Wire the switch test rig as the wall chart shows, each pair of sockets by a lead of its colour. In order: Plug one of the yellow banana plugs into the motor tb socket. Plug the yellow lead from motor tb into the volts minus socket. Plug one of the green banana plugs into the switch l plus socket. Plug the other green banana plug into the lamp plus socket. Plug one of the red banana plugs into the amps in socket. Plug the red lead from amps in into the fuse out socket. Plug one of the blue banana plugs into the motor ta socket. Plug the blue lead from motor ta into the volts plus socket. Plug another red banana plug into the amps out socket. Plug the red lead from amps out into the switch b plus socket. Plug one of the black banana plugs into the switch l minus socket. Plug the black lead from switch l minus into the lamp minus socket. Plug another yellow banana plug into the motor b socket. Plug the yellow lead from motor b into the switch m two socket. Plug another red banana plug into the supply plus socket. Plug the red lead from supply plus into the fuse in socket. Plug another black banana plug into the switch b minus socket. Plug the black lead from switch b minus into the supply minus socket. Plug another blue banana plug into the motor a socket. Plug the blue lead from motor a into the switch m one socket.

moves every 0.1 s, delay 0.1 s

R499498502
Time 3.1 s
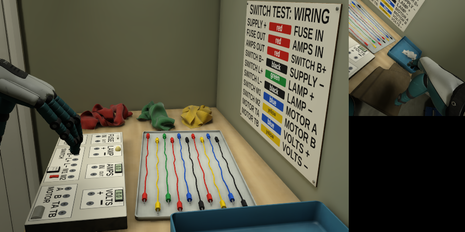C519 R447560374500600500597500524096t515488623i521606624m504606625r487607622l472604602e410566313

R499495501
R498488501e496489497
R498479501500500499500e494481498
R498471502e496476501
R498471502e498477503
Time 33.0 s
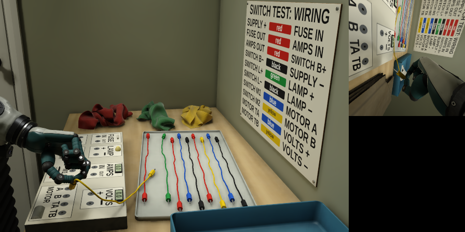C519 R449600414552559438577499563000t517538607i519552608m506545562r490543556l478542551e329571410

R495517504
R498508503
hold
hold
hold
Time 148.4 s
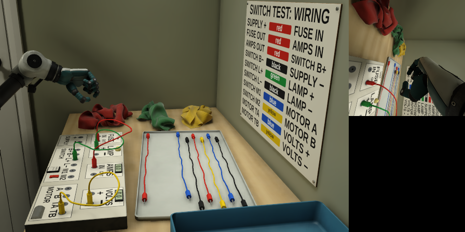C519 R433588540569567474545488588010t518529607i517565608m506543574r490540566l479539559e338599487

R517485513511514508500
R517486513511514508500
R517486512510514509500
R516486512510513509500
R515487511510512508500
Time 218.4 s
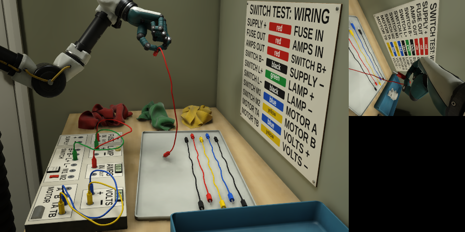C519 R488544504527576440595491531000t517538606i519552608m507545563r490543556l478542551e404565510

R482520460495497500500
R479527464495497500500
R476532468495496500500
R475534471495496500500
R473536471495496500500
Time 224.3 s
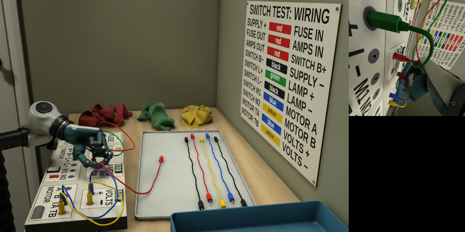C519 R451614464543550424587500549000t517538606i519552608m507545563r490543556l478542551e344593445

R498499503
R497497504
R496496505
R495496506
R495496507501499501500
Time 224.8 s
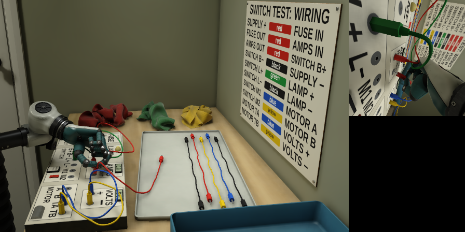C519 R450614465543550424587500549000t517538607i519552608m507545563r490543556l478542551e343593446

R495497507
R495497507501500501500
R495498507
R495498508501500501500
R495499508
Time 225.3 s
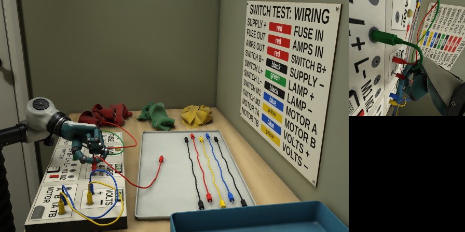C519 R448613467542551425587500549000t516538607i519552609m507545563r490543556l478542551e341595449

R495500507501500501500
R496500505501500500500
hold
hold
hold
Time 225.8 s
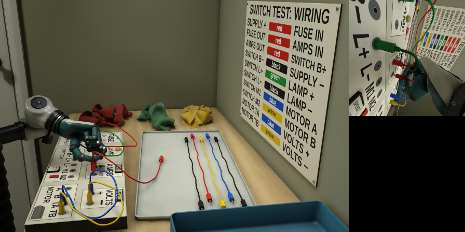C519 R446612470542552426587500550000t516538607i519553609m507545563r490543556l478542551e339596452

hold
R500503501t503516490i504484488
R500506501t503517490
R499509500
R498509499
R498509499
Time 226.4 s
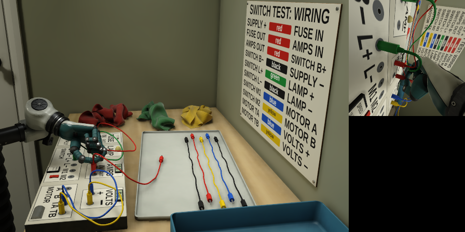C519 R446614470543552426587499550000t516538607i519553609m507545563r490543556l478542551e338595452

R498510499
R498512498
R498511498
R499509499
hold
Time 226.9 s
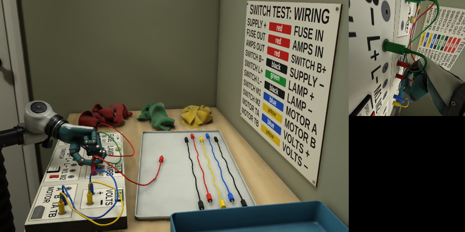C519 R446615470543552426587498550000t516538607i519553610m507545563r490543556l478542551e338595452

hold
R500503499500500501500t504514491i504485489m500500501l501499501
R501499500499500500500t503505497i502495494m500499505r499500503l500500503
R501498500t502495499i499507498m500499510r500496506l501498504
R500497502t502491501i499512499m500500506r500496507l501498505
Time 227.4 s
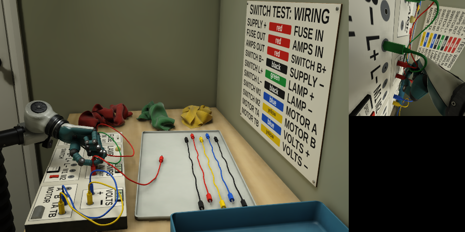C519 R446615469543552426587499550000t516538606i519554608m507544566r490543558l478542552e338595452

R496493509t501490502i498513500m500500506r500498506
R492487516t500494501i498509500m500500502r500500504
R489479520t500499500i500503500m500500503l500500502
R488471521i500499500
R491461518501500500500l500500502
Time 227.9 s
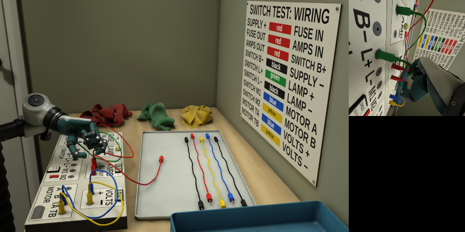C519 R443610475543551426587499550012t518529607i517567608m507544574r490540565l479539557e335597459

R498455516502501500500i500498500
R510458518506502502500
R521466524510503503500
R532474530513503504500
R538480534516504504500
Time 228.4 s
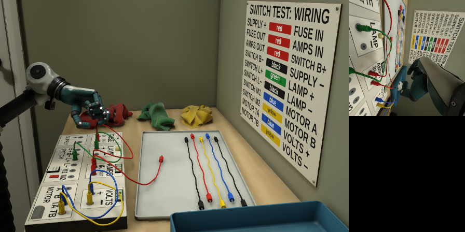C519 R446591485540560430588496547010t518529607i517565608m507544574r490540566l478539559e343601476

R541483535518505505500
R541483535518505505500
R541483535518505504500
R541483535518505504500
R538484533517504504500
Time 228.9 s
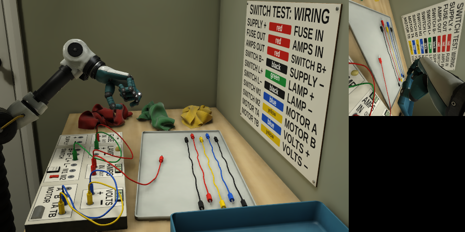C519 R467584503529581449592491537010t518529607i517565608m507544574r490540566l478539559e372595492

R536485530516504504500
R527488523513503503500
R517491516509502501500
R507495508
hold
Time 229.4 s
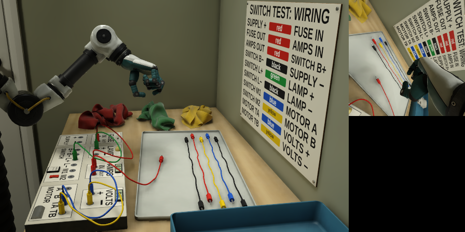C519 R481580516521592466595489530010t518529607i517565608m507544574r490540566l478539559e389584500

hold
R498498500
hold
B498498500
B492493500
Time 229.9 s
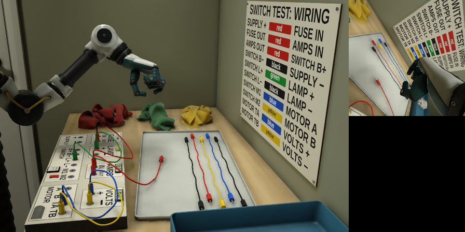C519 R481579516522592467595488530010t518529607i517565608m507544574r490540566l478539559e389583501

B483486499
R498497496501500500500 B475479499
R497497496 B470474499
B469473499
B471475499
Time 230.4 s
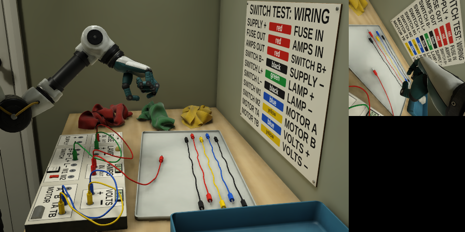C519 R476579500522592467595488530010t518529607i517565608m507544574r490540566l478539559e385584487

B475479499
B482485500
B491492500
R500499503
hold
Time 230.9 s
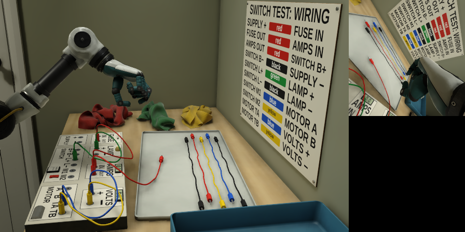C519 R472579488522592467595488530010t518529607i517565608m507544574r490540566l478539559e381583474

hold
hold
hold
hold
hold
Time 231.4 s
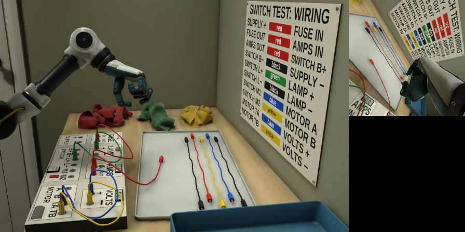C519 R473579488522592467595488530010t518529607i517565608m507544574r490540566l478539559e381583473

hold
R505504507503501501500
R512510514507503503500
R521518522511505505500
R526524528514506506500
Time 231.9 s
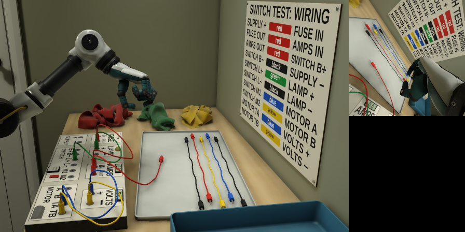C519 R476583492518594472596490526010t518529607i517565608m507544574r490540566l478539559e382582474

R526531529516507507500
R522536524515508506500
R515543515514508505500
R509548508513507504500
R505550503512507504500
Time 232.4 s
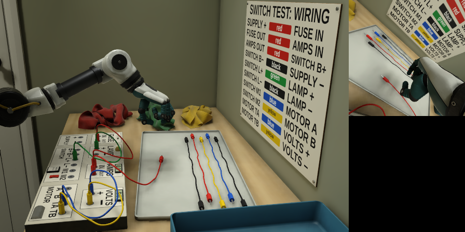C519 R487601504505600495599496512010t518529607i517565608m507544574r490540566l478539559e389576477

R503548501510507503500
R502538500508506503500
R501523500505504501500
R500509500503502500500
hold
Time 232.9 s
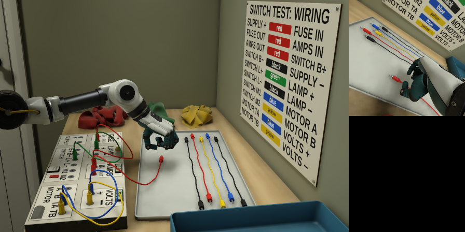C519 R489621505500600508600500502010t518529607i517565608m507544574r490540566l478539559e389577475

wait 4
R498498500
hold
hold
R498497500
hold
hold
